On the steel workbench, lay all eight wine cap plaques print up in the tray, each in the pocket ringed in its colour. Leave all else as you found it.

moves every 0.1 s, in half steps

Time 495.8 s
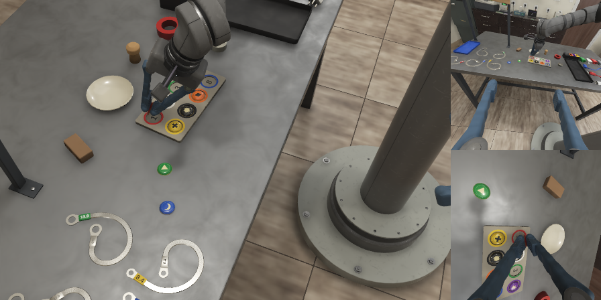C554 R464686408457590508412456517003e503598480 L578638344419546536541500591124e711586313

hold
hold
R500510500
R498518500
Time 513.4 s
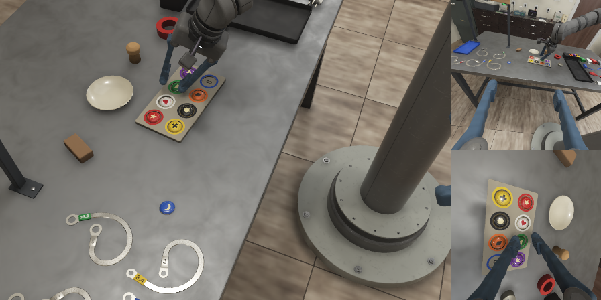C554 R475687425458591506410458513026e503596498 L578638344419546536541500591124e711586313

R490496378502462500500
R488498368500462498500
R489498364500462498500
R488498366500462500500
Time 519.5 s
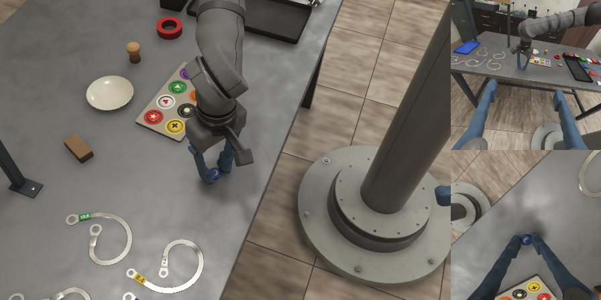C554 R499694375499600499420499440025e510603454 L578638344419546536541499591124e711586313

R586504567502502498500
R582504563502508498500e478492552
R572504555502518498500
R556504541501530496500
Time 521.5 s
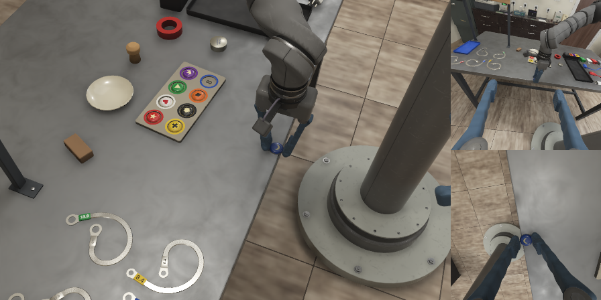C554 R529694388500600500407500538027e506600463 L578638344419546536541500591124e711586314

R509502494
hold
hold
hold
R498496500
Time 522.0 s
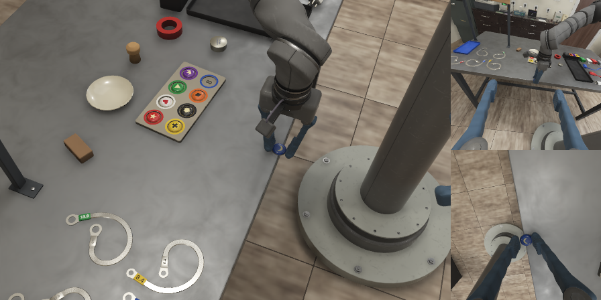C554 R530694388499600500408499539027e507600462 L578638344419546536541500591124e711586313

R496490501500500502500
R500488500505500515500
R508488499511500529500
R513494496517500542500
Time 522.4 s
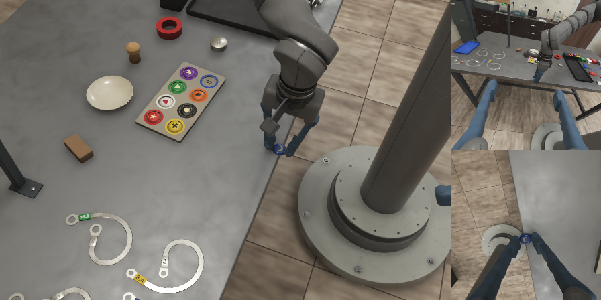C554 R530693388496600502408495539026e507599460 L578638344419546536541500591124e711586313

R513498494520500547500
R509500494520500549500
R507502495518500550500
R506504497518500550500
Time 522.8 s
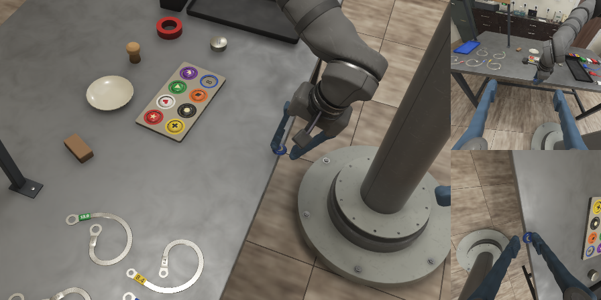C554 R532693387471595513413469537026e514596443 L578638344419546536541500591124e711586313

R506506497520500549500
R504508497520500549500
R502506498520500549500
R500506500518498550500e589534426
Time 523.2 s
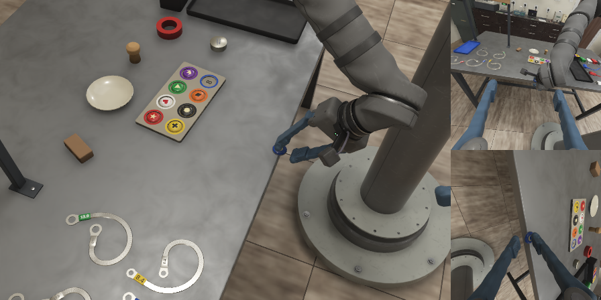C554 R532694387444579524427439531026e526596426 L578638344419546536541500591124e711586313

R498504500518498550500e586554445
R496502503518500550500e581570464
R492498503520500549500e582572470
R492494503520500549500e586562469
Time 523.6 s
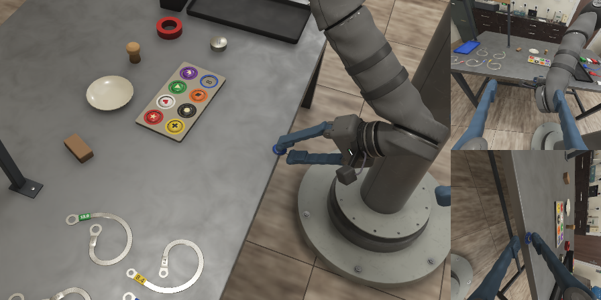C554 R532695387425558532447419523026e540606418 L578638344419546536541500591124e711586313

R492494503520498549500e591558473
R490492502518498550500e592558479
R490492502518498546500e587560489
R492494501512498535500e562544496
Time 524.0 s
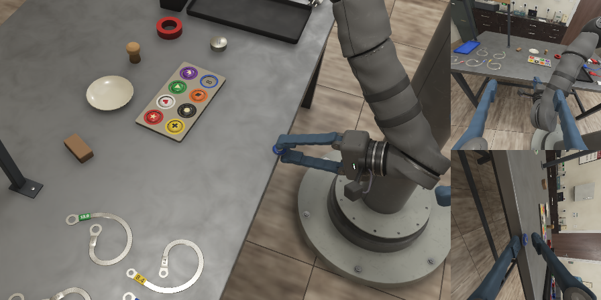C554 R530694388413531537471405512026e554615414 L578638344419546536541500591124e711586313

Re534526498
hold
hold
hold
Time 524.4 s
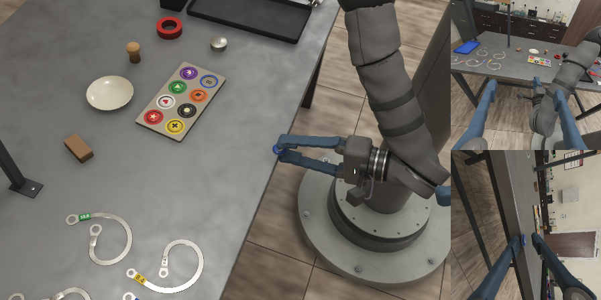C554 R530693388410523537479403509027e559619414 L578638344419546536541499591124e711586314

R498498500500500500480
hold
hold
hold
hold
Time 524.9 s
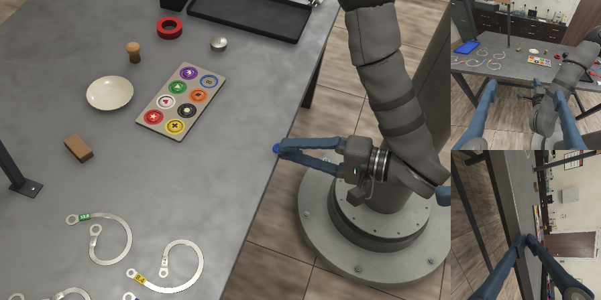C554 R530693388410523537479403509004e559618414 L578638344419546536541499591124e711586313

R496500503
hold
R496500503500500500497
hold
hold
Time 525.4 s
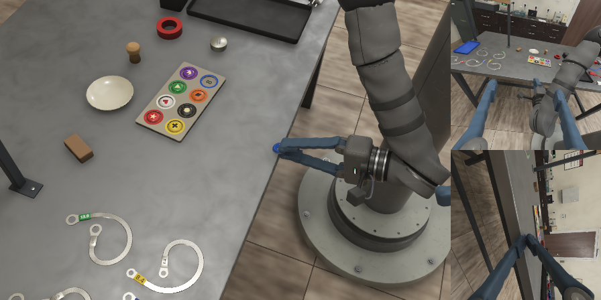C554 R530693388410523537479403509003e559618414 L578638344419546536541499591124e711586313

R491490506498498490500
R485476509497496482500
R472462517494496475500
R466456528493496473500
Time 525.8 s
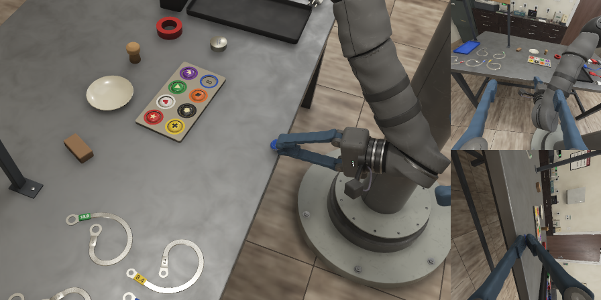C554 R528690389411530535471405510003e550612415 L578638344419546536541499591124e711586313

R460460537493496473500e380438548
R455470548493494473500
R452482555491494473500
R453490557491494473500
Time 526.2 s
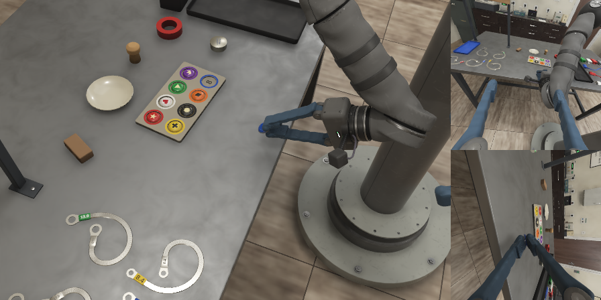C554 R521685396416546530456411513003e531603424 L578638344419546536541499591124e711586313

R453494559491496473500e401496612
R451498559493496473500
R451500559493496473500
R451500561493494473500
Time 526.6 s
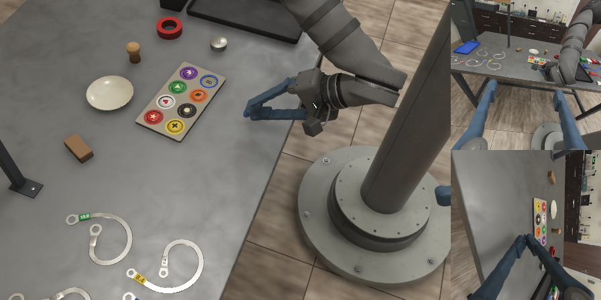C554 R514684406424560525442420516003e516603444 L578638344419546536541499591124e711586314

R451500559491494473500
R451500561491494473500
R451500559491494473500
R451498559491492473500
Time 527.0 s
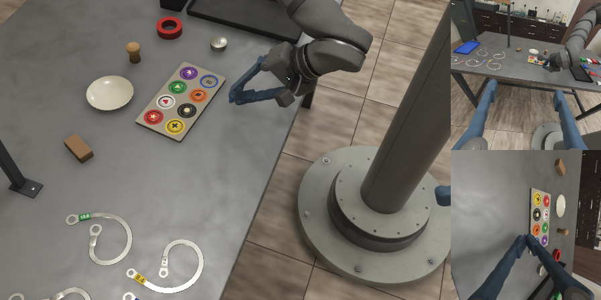C554 R506684415434572520430431517003e507604466 L578638344419546536541499591124e711586314

R451498559491492473500
R453500561491492473500
R453504559493494473500
R455506558493494473500
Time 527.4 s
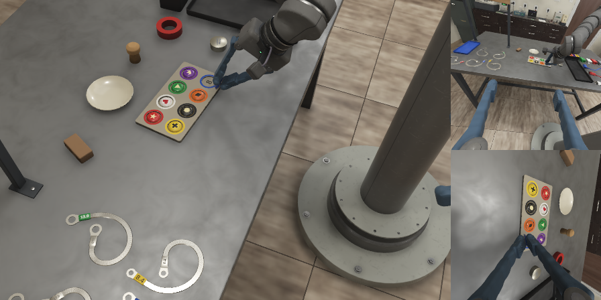C554 R499684425445582514420443517003e503600488 L578638344419546536541499591124e711586314

R460508549493494473500
R468508540491494473500
R480506526
hold
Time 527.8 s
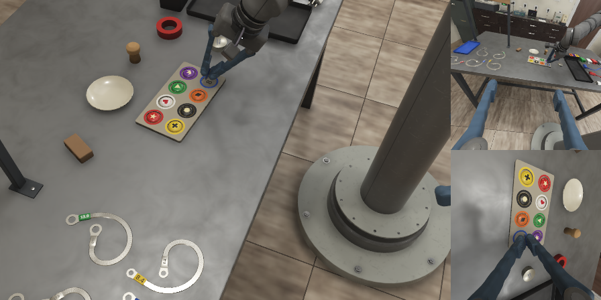C554 R493686433457590509412456517003e503597503 L578638344419546536541499591124e711586313

R496502503497498496500
R498500500
hold
hold
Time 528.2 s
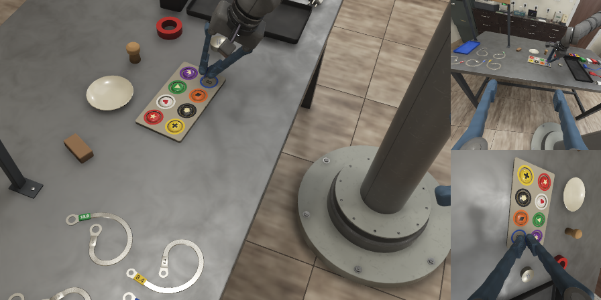C554 R492686433458591508411458517003e504597505 L578638344419546536541500591124e711586313

hold
R500508500
R498516500
R498520500
R496516501
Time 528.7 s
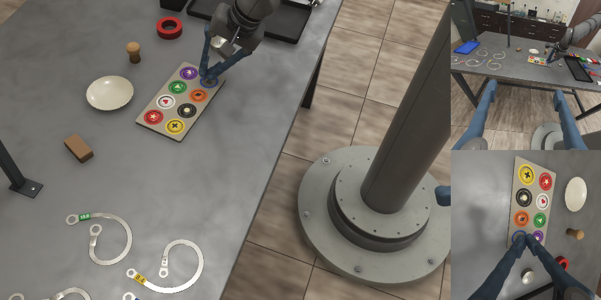C554 R492687433458591508411458517003e504598504 L578638344419546536541500591124e711586313

R496510501
R496506501
hold
hold
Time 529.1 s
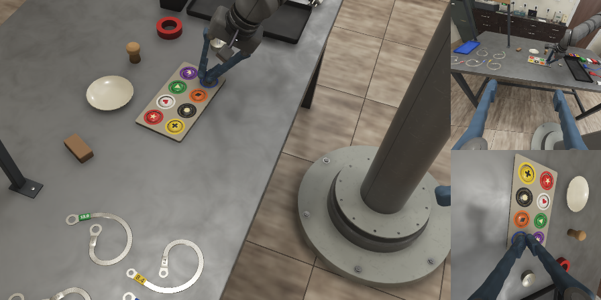C554 R492689433458591508411458517003e504598504 L578638344419546536541500591124e711586313

hold
R500500500500500500520
hold
hold
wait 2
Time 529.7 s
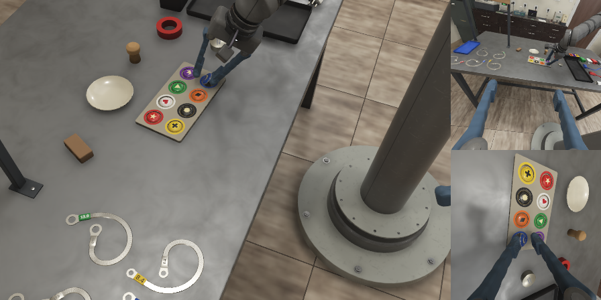C554 R492689433458591508411458517023e504598504 L578638344419546536541499591124e711586313

hold
hold
R506502499
R512506498
R516506497
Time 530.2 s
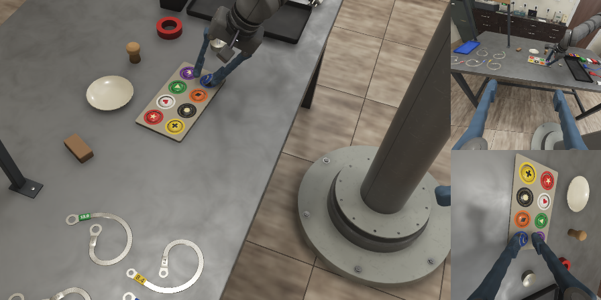C554 R492689433458591508411458517026e504598504 L578638344419546536541499591124e711586313

R516504497
R516500497
R516500497
R504500499
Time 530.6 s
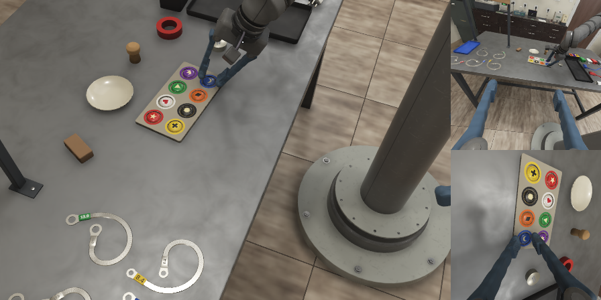C554 R495690433458591507411458517026e504599503 L578638344419546536541499591124e711586313

R490500502
R480500503
R480498503
R486490502
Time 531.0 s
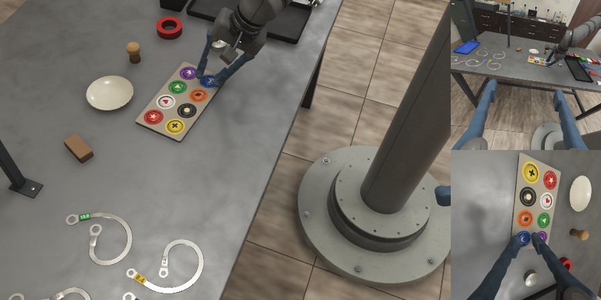C554 R494690433458591508411458516026e504599504 L578638344419546536541500591124e711586313

R494482501
R498482500
hold
hold
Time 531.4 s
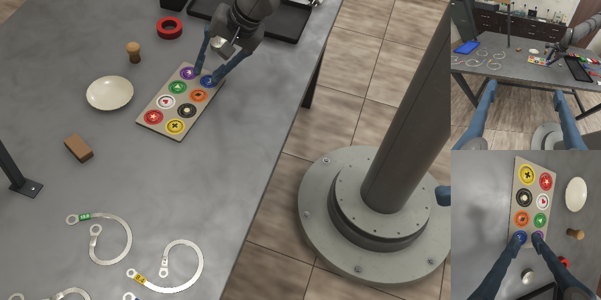C554 R492687433458591507411458517026e504598504 L578638344419546536541499591124e711586313

hold
hold
R508484497500486500540
R515466491500472500540
R526448487500460500540
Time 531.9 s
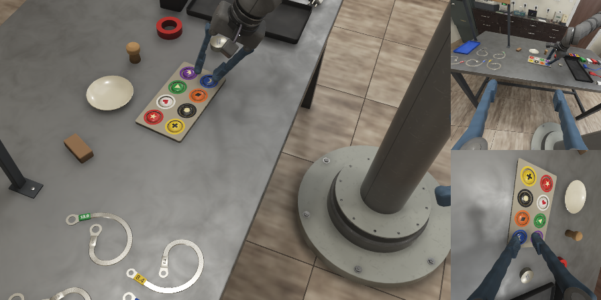C554 R493686433458591506410458513026e504597506 L578638344419546536541499591124e711586313

R534440484500454500540
R539440481500454500538
R545442480500454500500
R551446477500454500500
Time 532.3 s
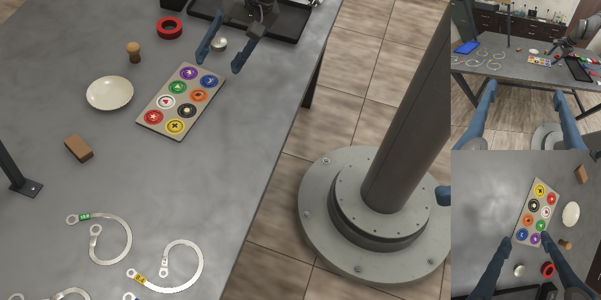C554 R498677430458591496410457491066e504593510 L578638344419546536541499591124e711586313

R555450475500454500500
R557454474502454500500
R557454474500454500500
R558454474500452500500
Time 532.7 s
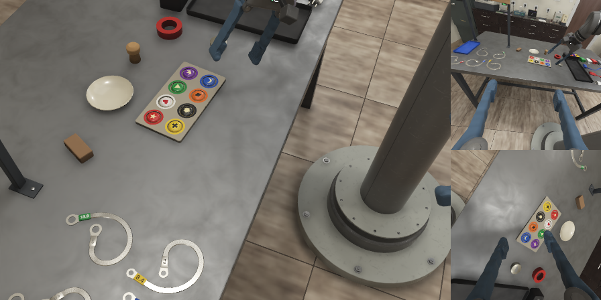C554 R507668426460590485415457468080e504590512 L578638344419546536541499591124e711586313

R557456476500452500500
R551462479500454500500
R542470483500456500500
R527480489500468500500e500484510
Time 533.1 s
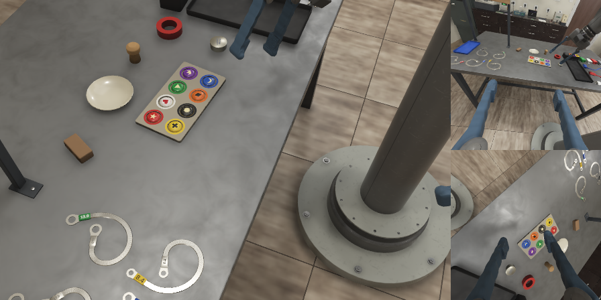C554 R517661422466590474429457444080e504588513 L578638344419546536541499591124e711586313

hold
hold
hold
hold
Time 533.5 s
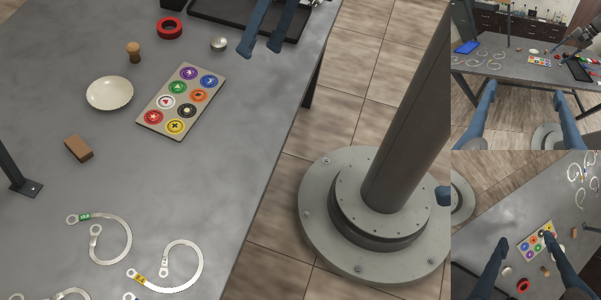C554 R518660421468590471433457439080e504586514 L578638344419546536541499591124e711586313

hold
hold
hold
hold
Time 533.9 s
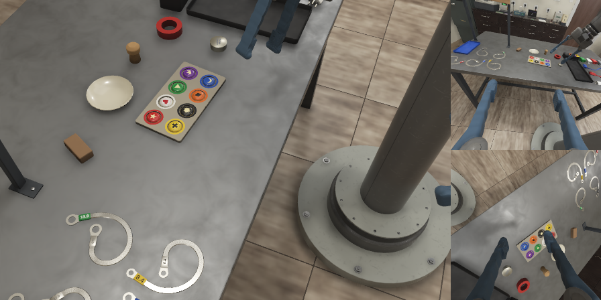C554 R518660421468590471433457439080e504586514 L578638344419546536541500591124e711586313

hold
hold
hold
hold
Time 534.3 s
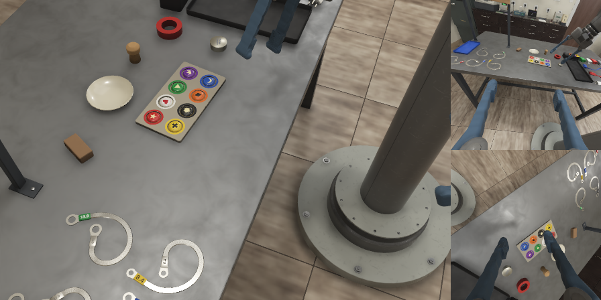C554 R518660421468590471433457439080e504586514 L578638344419546536541500591124e711586313

done
